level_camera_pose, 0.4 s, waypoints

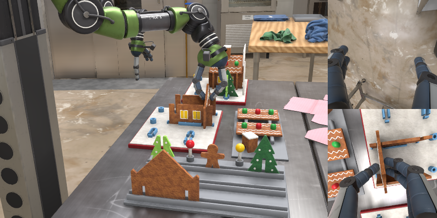R 122 359 1083, -14 96 -24, -96 -7 29, 8, tips 0 -13 145, 12 12 147, -12 12 146. L -111 423 1719, 15 92 36, -35 39 -85, 126, tips 0 75 145, 12 -74 147, -12 -74 147. Base. Camera 1334, -1 35 94, 100 3 0
R530590521486596476404493529008t500500500i500500500m500500500 L472606680515592536465539415126t500500500i500500500m500500500 B500500500

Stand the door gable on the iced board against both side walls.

R530572519486596477405493531023t500492500i500508500m500508501
